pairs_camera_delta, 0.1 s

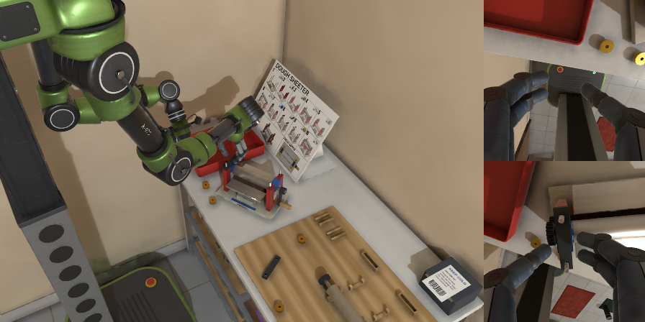R -36 -18 1570, 1 72 69, 85 36 -39, 29, tips 0 -24 145, 12 22 146, -12 23 146. L -209 -29 1617, 0 72 69, 55 58 -60, 37, tips 0 28 146, 12 -26 147, -12 -27 147. Base. Camera 1223, 0 -73 -69

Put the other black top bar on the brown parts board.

R: position x=+1 y=+13 z=+13 rotation rx=+0.0 ry=+0.0 rz=+0.0 grip=+1 thumb thumb_x=+0 thumb_y=+0 thumb_z=+0 index index_x=+0 index_y=+0 index_z=+0 middle middle_x=+0 middle_y=+0 middle_z=+0 | L: position x=+0 y=+0 z=+0 grip=+1 thumb thumb_x=+0 thumb_y=+0 thumb_z=+0 index index_x=+0 index_y=+0 index_z=+0 middle middle_x=+0 middle_y=+0 middle_z=+0 | base forward=+0 left=+0 turn_left=+0.0
